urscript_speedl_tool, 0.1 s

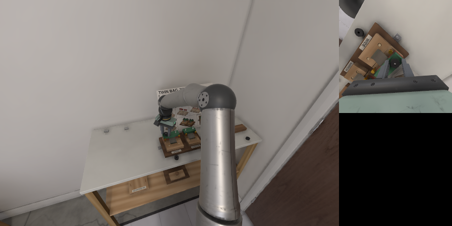R -22 599 605, 0 100 1, -91 -1 42, 34. Base. Camera 677, 0 59 81, 100 0 0

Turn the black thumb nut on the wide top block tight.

speedl(in_tool([-0.005, 0.000, -0.002, -0.02, 0.03, -1.62]), a=5)
rq_move(176)
set_base([0.000, 0.000, 0.00])
